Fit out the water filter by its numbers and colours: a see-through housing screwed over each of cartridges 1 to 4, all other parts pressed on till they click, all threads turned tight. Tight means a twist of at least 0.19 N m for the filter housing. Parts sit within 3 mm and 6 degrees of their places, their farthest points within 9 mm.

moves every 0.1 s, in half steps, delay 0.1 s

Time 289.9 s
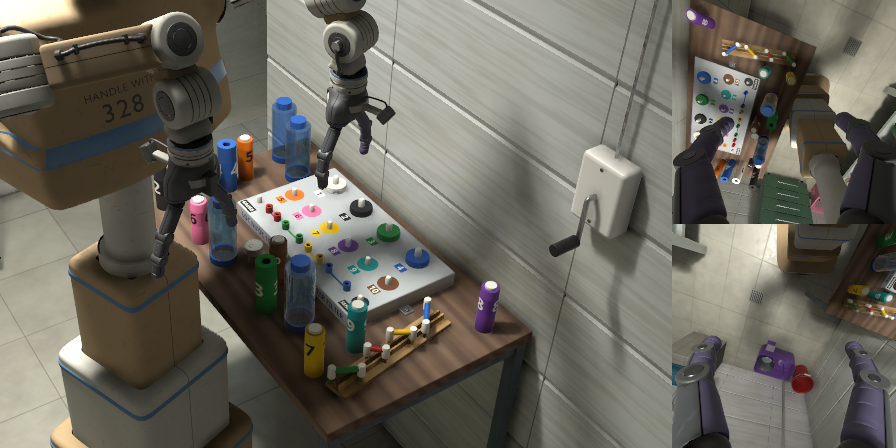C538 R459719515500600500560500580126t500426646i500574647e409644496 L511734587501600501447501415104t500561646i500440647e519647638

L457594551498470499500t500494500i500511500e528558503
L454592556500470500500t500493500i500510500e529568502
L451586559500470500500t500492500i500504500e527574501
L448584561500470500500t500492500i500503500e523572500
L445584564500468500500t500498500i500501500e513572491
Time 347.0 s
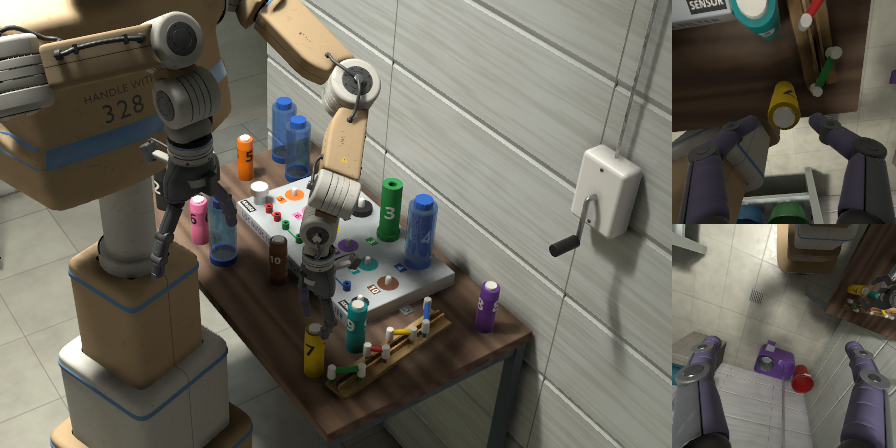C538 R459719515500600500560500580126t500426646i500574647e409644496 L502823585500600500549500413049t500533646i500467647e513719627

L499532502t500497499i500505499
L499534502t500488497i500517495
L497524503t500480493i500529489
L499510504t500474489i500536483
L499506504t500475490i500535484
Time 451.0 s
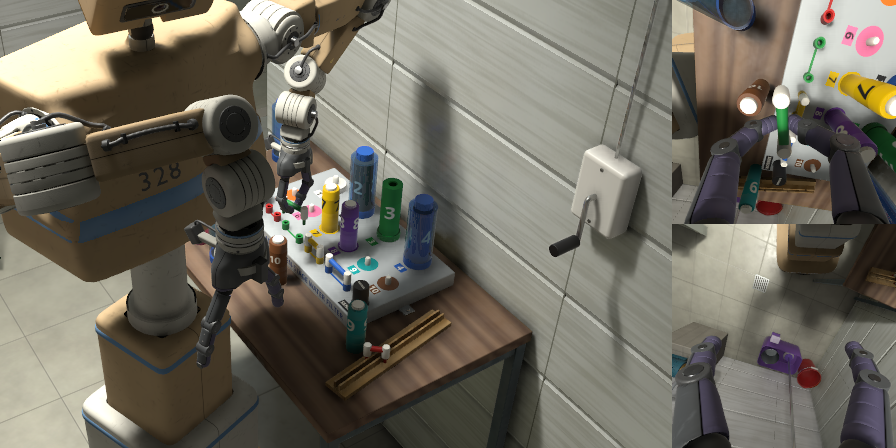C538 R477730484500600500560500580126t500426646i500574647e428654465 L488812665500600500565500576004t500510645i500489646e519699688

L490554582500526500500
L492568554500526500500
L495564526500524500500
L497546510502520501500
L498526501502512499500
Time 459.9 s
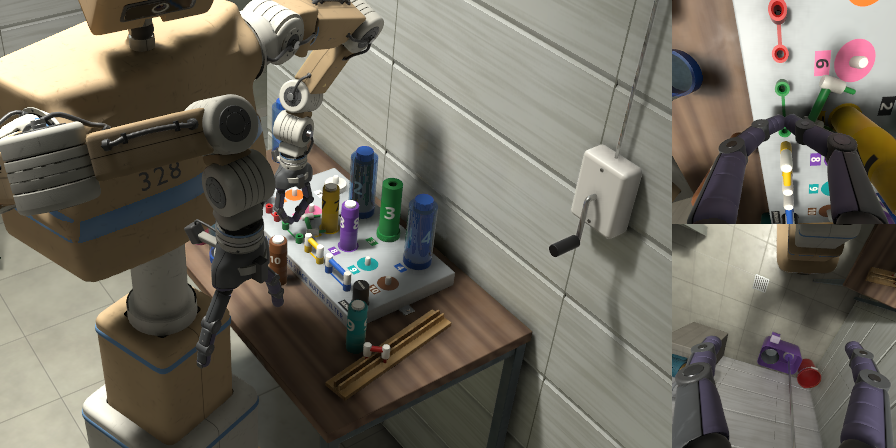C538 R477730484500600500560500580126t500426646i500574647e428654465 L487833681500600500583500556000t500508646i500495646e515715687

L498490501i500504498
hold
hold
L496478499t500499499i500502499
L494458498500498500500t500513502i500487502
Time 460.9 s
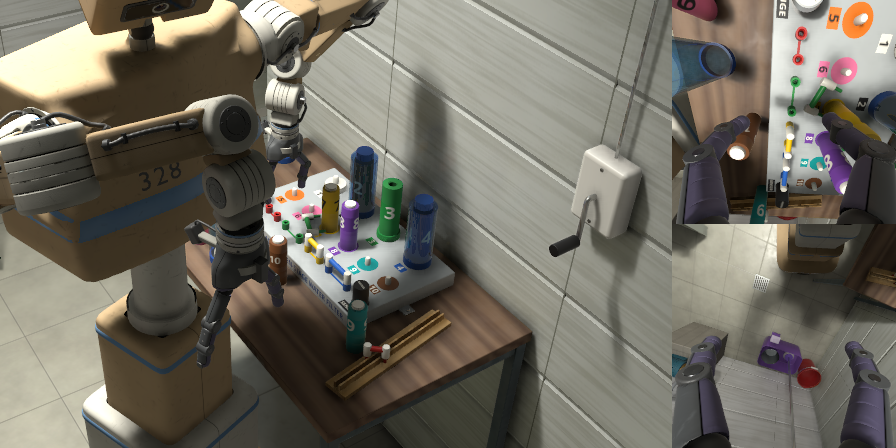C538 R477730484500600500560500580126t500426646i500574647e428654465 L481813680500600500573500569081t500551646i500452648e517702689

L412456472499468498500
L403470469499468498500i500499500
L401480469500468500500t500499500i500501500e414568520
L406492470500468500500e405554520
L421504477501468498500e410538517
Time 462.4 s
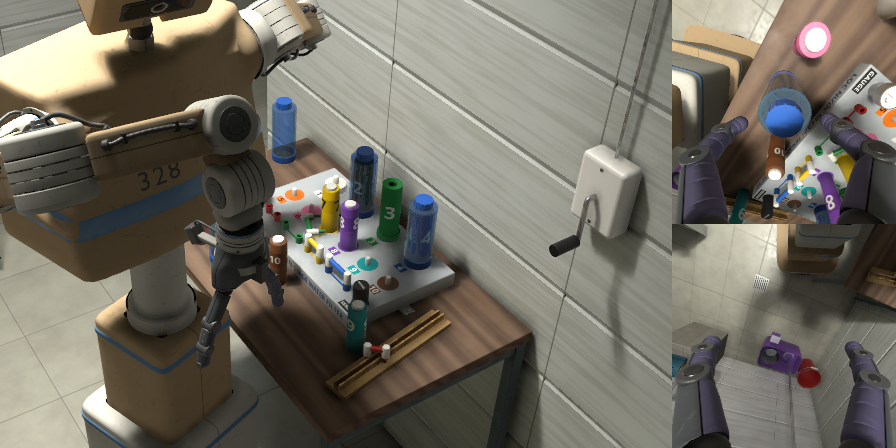C538 R477730484500600500560500580126t500426646i500574647e428654465 L449814670500600500533500594071t500544646i500457647e490721694

L498530501t500496500i500505500
L498512499t500496500i500504500
L496502499t500496500i500499500
Lt500491498i500516497
Lt500481496i500531492
L498494499t500473493i500542485
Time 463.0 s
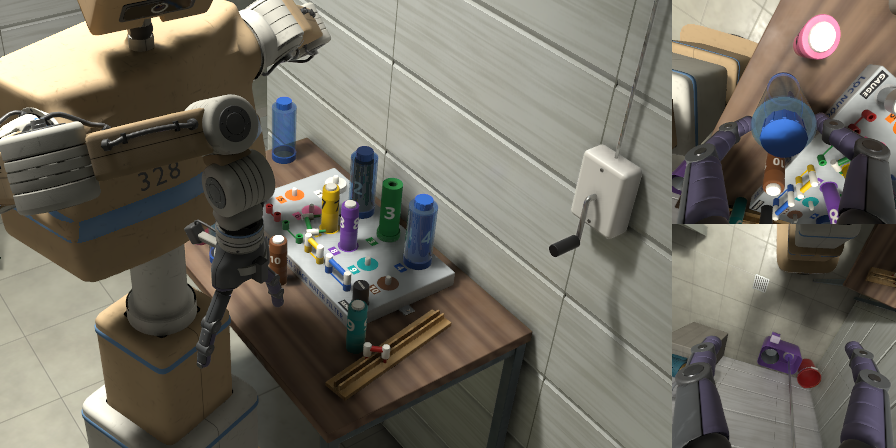C538 R477730484500600500560500580126t500426646i500574647e428654465 L449820670500600500533500594057t500537646i500463647e490724693

L500478500i500540486
L503460503500498500500t500474493i500537487
L516436509500484500500t500477495i500533490
L531418515500470500500t500480496i500529492
L552410522499460498500t500482496i500527493
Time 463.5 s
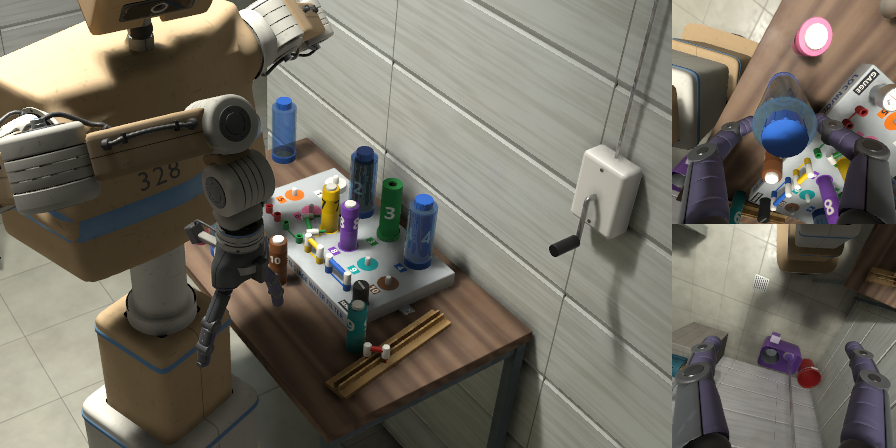C538 R477730484500600500560500580126t500426646i500574647e428654465 L451813670500600500529500596055t500537646i500465646e492720694

L567416527499458498500t500483497i500525494
L580426532499458498500
L586434536500460500500
L591440537500460500500
L594442536500458500500
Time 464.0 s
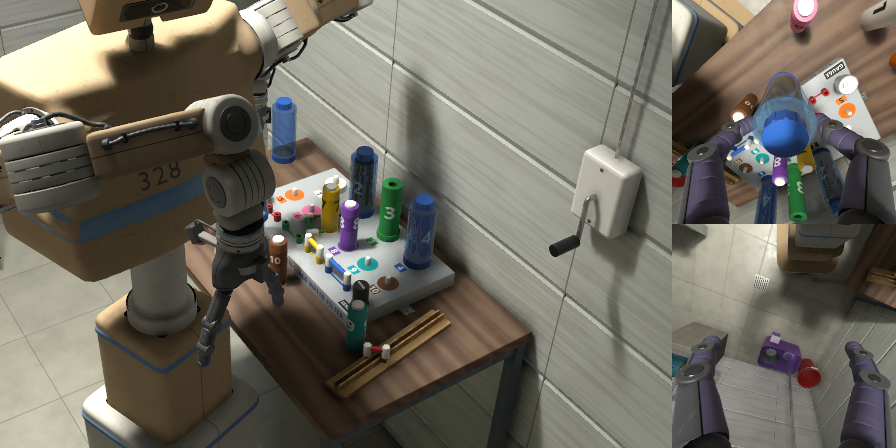C538 R477730484500600500560500580126t500426646i500574647e428654465 L469793678500600500494500600055t500537646i500465647e513699692

L595444532500458500500e581398425
L598442527501458498500e568400417
L600442521501458498500
L600442515498458499500
L599444508500458500500
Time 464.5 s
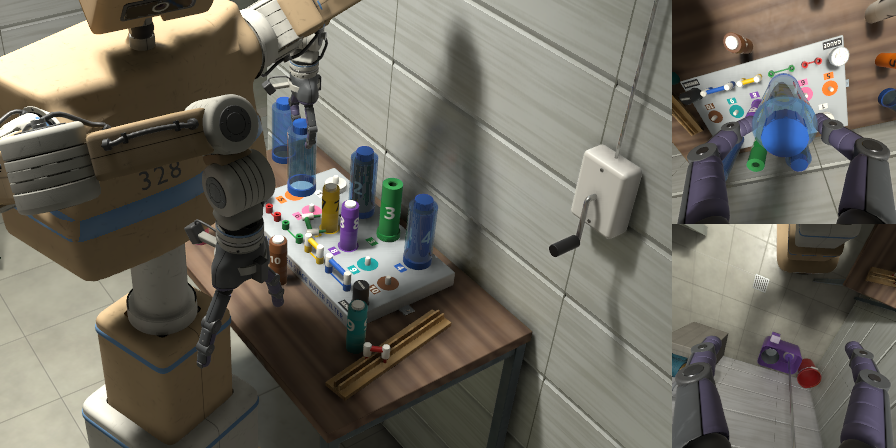C538 R477729484500600500560500580126t500426646i500574647e428654465 L494779685500600501458500591055t500537646i500465647e533674672

L600444505500458500500
L602444499501458498500
L601448494501458498500
L604458491501458498500
L606472492501458498500
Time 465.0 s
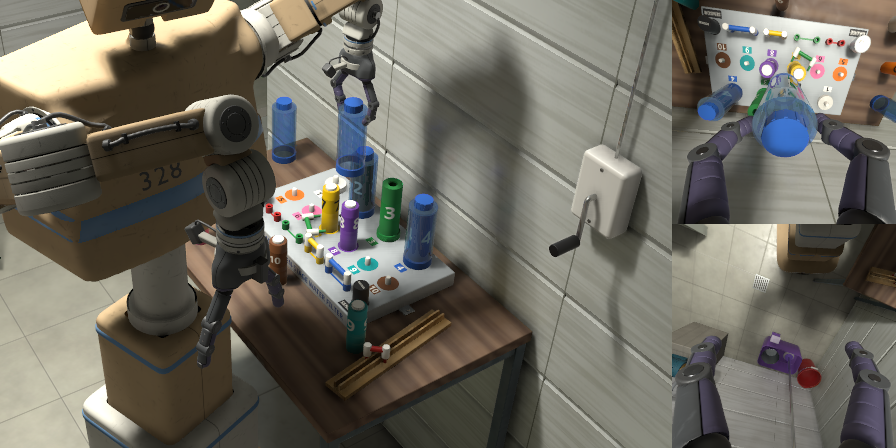C538 R477730484500600500560500580126t500426646i500574647e428654465 L521766686500600500428499570055t500537646i500465647e539659649

L589504493500458500500e493486488
L566532495499458498500e490496520
L536540497499464498500e491502533
L513532499501472498500e497508526
L501516498501484498500
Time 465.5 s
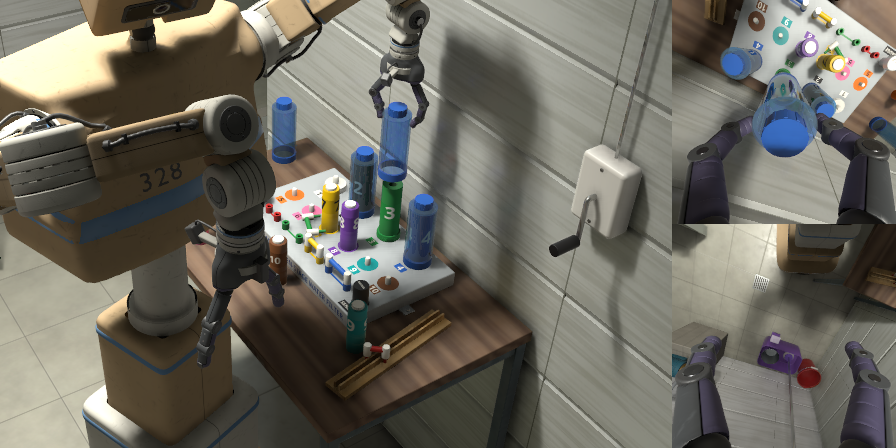C538 R477729484500600500560500580126t500426646i500574647e428654465 L542768684499600500409500540055t500537646i500465647e538656647

hold
hold
hold
L496496501
hold
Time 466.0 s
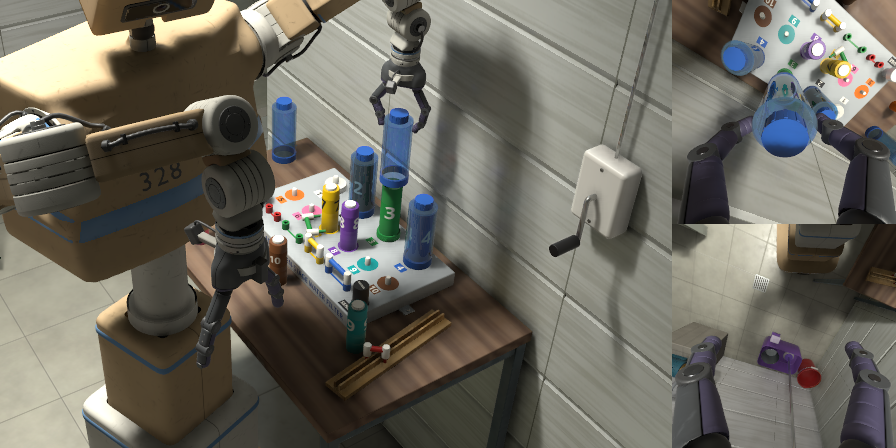C538 R477730484500600500560500580126t500426646i500574647e428654465 L542771684500600500406500534055t500537646i500465647e537656649

L494496500
L494496500
hold
hold
hold
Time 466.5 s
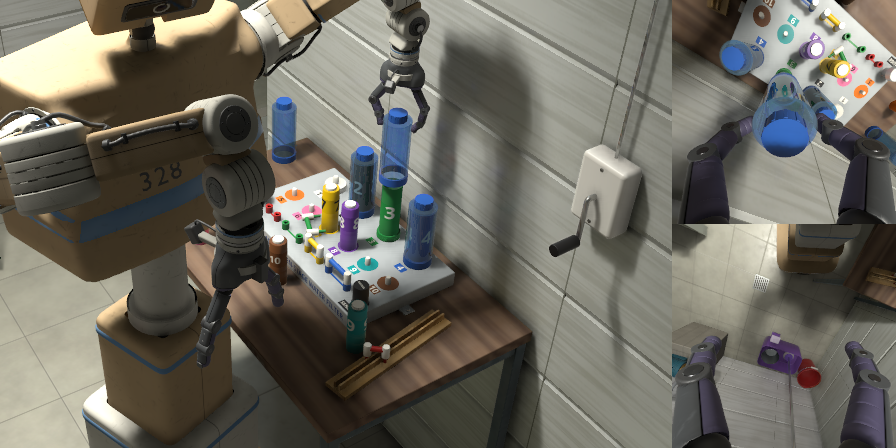C538 R477729484500600500560500580126t500426646i500574647e428654465 L542771684500600500406500534055t500537646i500465647e537656649

L498508501
L497522503
L495544503
L496562501e505538536
L496582499e506556545
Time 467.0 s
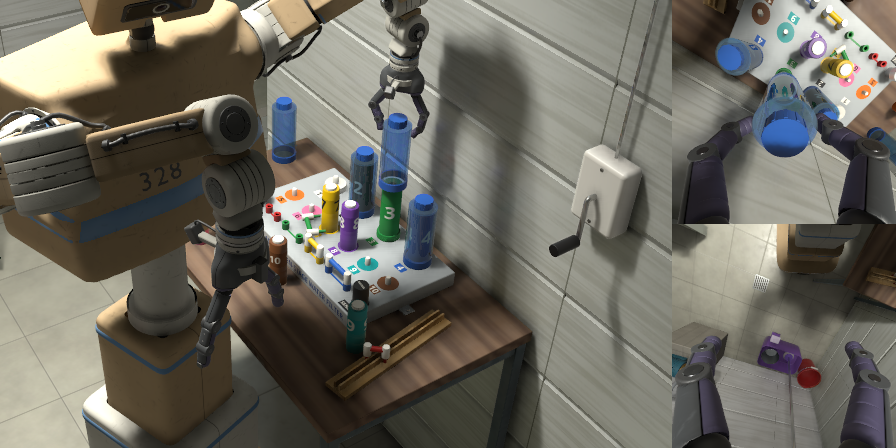C538 R477729484500600500560500580126t500426646i500574647e428654465 L542776685500600500406500534055t500537646i500465647e538660652

L496596499e501568558
L496604501e486572575
L498598499e478572573
L498570499e480556552
L498538501e485536531
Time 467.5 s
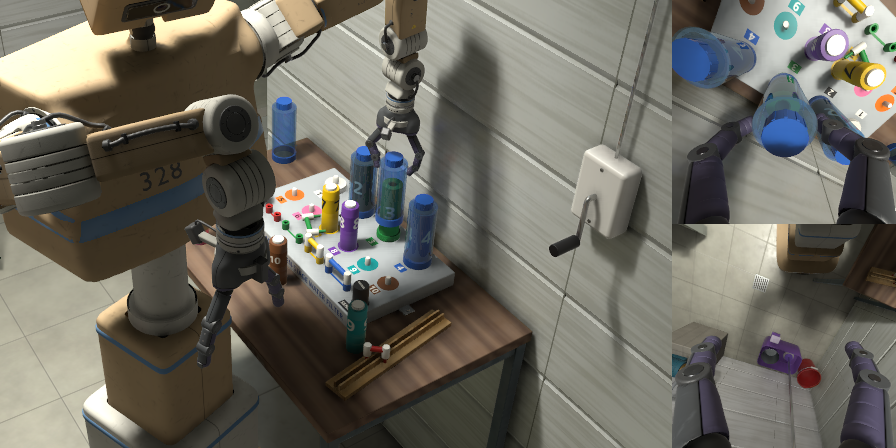C538 R477729484500600500560500580126t500426646i500574647e428654465 L542801685500600499406500534055t500537646i500465647e537677668

L499520498e488522522
L497512497502502499500e492516514
L497506497500512500500e496510507
L495500496500526500500
L495500496500562500500e496504505
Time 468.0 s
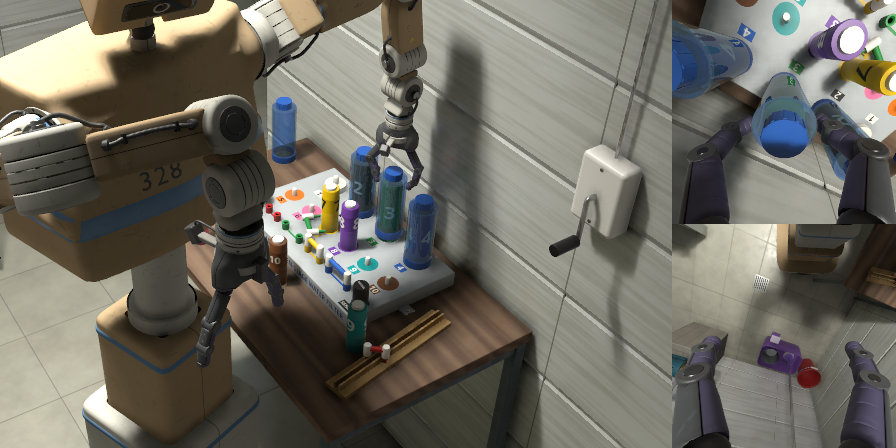C538 R477730484500600500560500580126t500426646i500574647e428654465 L542808685500600501407500537055t500537646i500465647e534682674

L495500496500596500500
L494500498498614501500t500484497i500524494e496504505
L494498498499618502500
L494498498500620500500e499506502
L494500498500620500500e496506505
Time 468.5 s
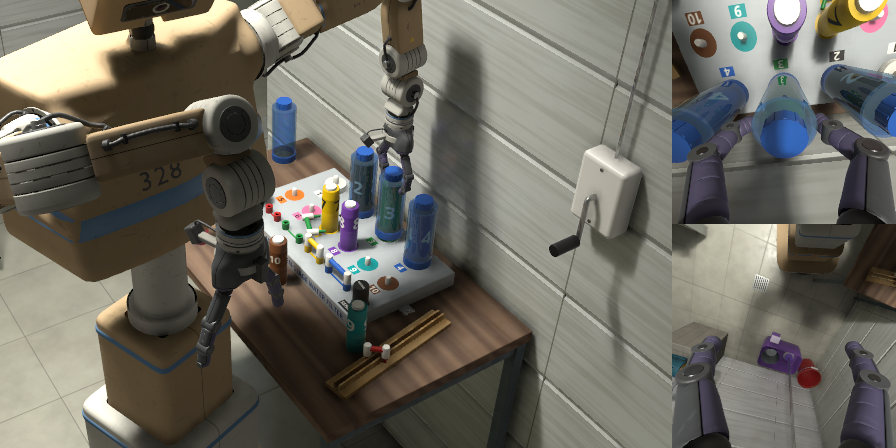C538 R477730484500600500560500580126t500426646i500574647e428654465 L542808685500600500460500592055t500537646i500465647e534683674

L494498498500620500500
L494498500500618500500e499504502
L494498500499620502500
L494498500499620502500e496504505
L496498501500620500500
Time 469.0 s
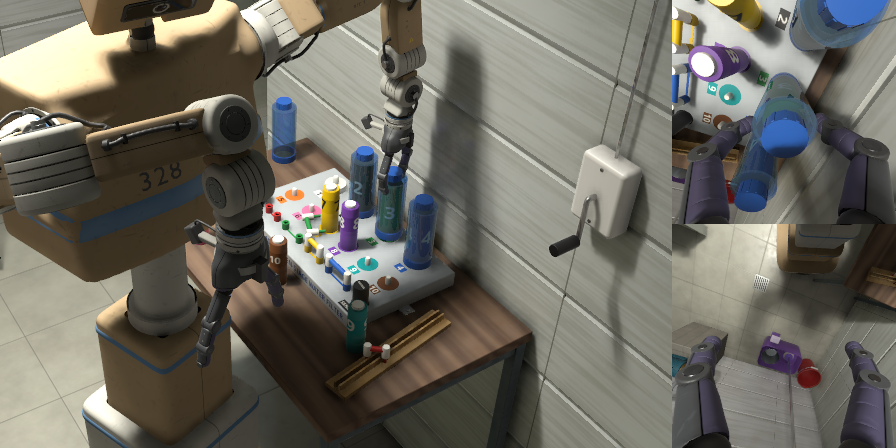C538 R477729484500600500560500580126t500426646i500574647e428654465 L542808684500600500559500581055t500537646i500465647e534683674

L496498501500618500500e499506502
L496498501500618500500
L496498501500620500500e499504502
L498498501500620500500e496504505
L498498501500616500500
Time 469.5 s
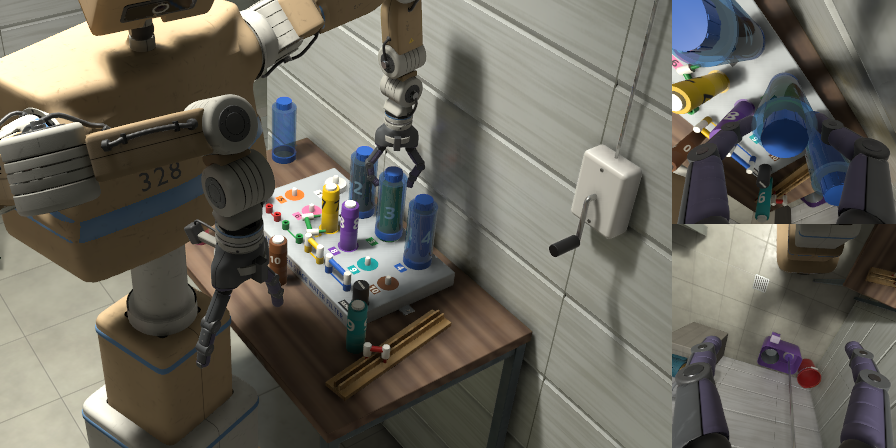C538 R477729484500600500560500580126t500426646i500574647e428654465 L541809684500600500599500488055t500537646i500465647e534683674

L498498501500616500500e500502500
L498498499500620500500
L498498499500618500500e496504505
L498498499500620500500
L498498499500618500500e499504502
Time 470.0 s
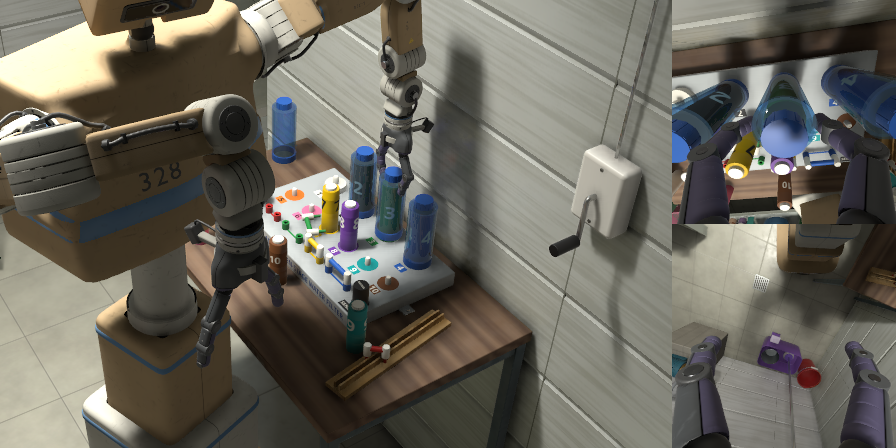C538 R477729484500600500560500580126t500426646i500574647e428654465 L541809685500600500540500409055t500537646i500465647e534683674

L499498498500620500500
L499498498500618500500
L499498498500612500500
L499498498500570500500
L497498497500530500500t500483497i500526494
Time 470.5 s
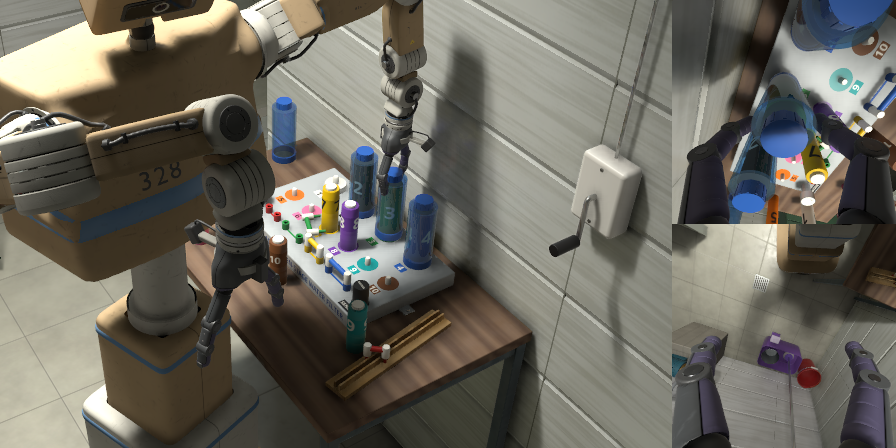C538 R477729484500600500560500580126t500426646i500574647e428654465 L541809685499600500443500418055t500537646i500464646e535683672

hold
hold
L497498497498496499500t500488498i500520496
L499496498498484499500t500496499i500507499
L499496498501446498500t500501500i500499500
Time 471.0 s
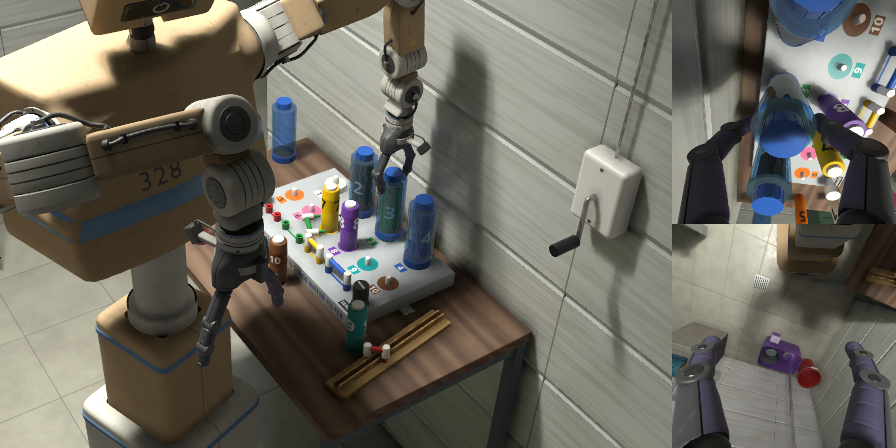C538 R477729484500600500560500580126t500426646i500574647e428654465 L541809685499600500433500426055t500536646i500464647e536683671

L499496498501406498500t500503500i500497500
L499496498501384498500t500504500i500496500
L496498501500380500500
L496496501500382500500
L496496501500382500500
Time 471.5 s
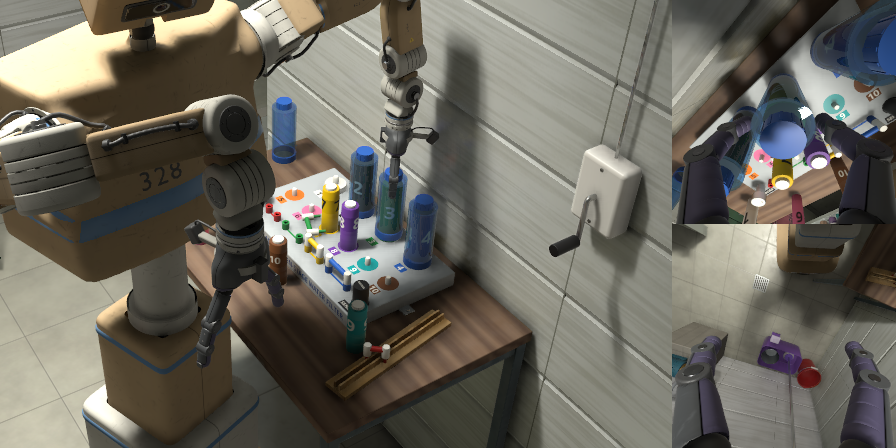C538 R477729484500600500560500580126t500426646i500574647e428654465 L542809684500600500503500400064t500541646i500460647e532683676

L498496499500380500500
L498496499500382500500
L496496499502382501500
L496496499502382501500
L496496501501380498500
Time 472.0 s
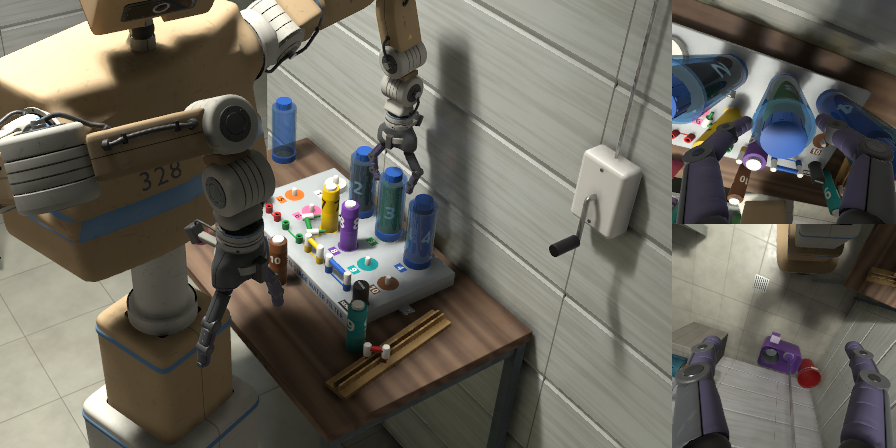C538 R477729484500600500560500580126t500426646i500574647e428654465 L542809684500600499588500452065t500541646i500460647e529683679

L498496501501382498500
L498496499501382498500
L498498499500382500500
L496498501500382500500
L496496499500380500500
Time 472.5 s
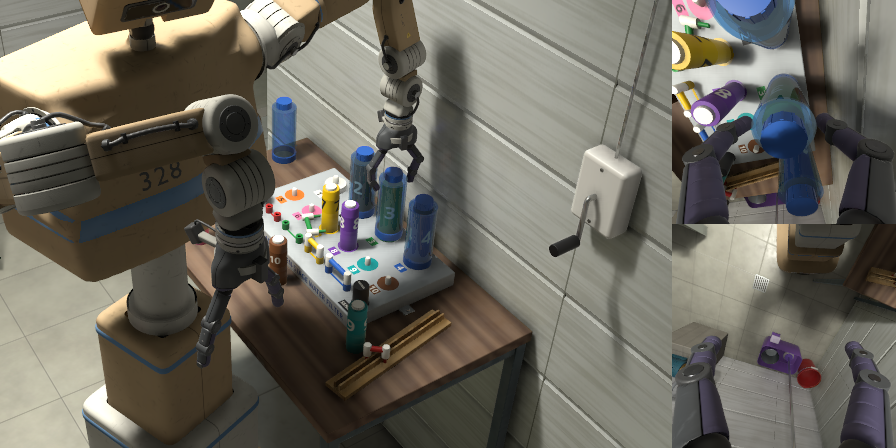C538 R477729484500600500560500580126t500426646i500574647e428654465 L542809684500600500586500551065t500541646i500460647e527683682

L496496499500384500500
L498496499500382500500
L498496501500382500500
L496496501501384498500
L496498499501382498500
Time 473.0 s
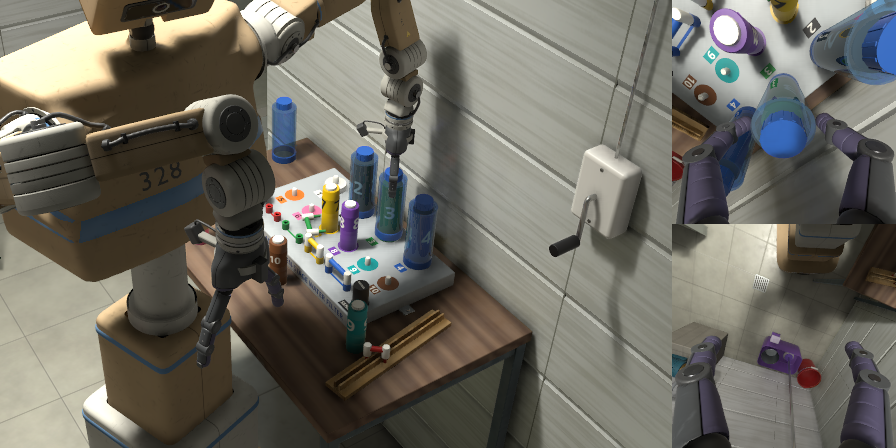C538 R477729484500600500560500580126t500426646i500574647e428654465 L542809684500600500498500600065t500541646i500460647e525684683

L496498499500380500500
L498496499500380500500
L498496501500384500500
L498496501501380498500
L496496499501380498500
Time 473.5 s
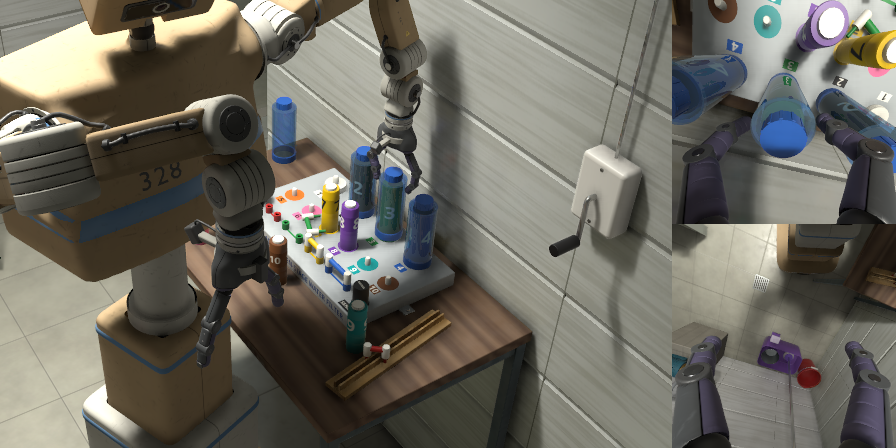C538 R477729484500600500560500580126t500426646i500574647e428654465 L542809684500600500413500550065t500541646i500460647e524684684

L496496499501382498500
L496496501500390500500
L498498501500428500500
L498498499500470500500
hold
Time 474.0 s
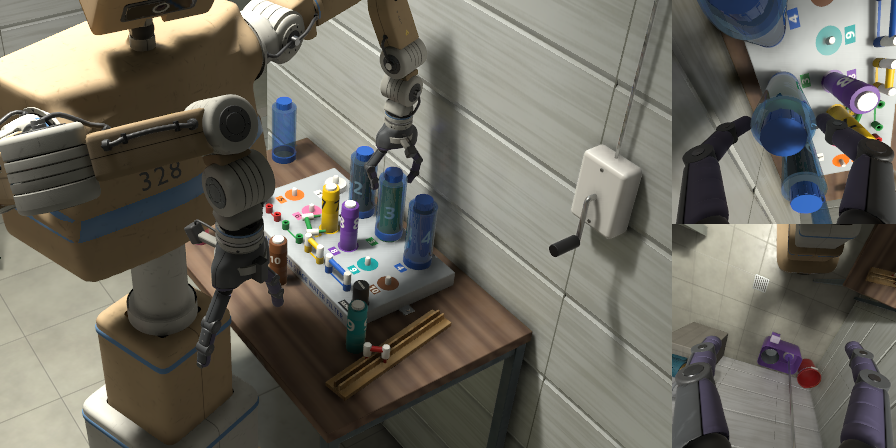C538 R477729484500600500560500580126t500426646i500574647e428654465 L542809685499600500409500460065t500541646i500460647e523685685

hold
hold
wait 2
L499496498
hold
hold
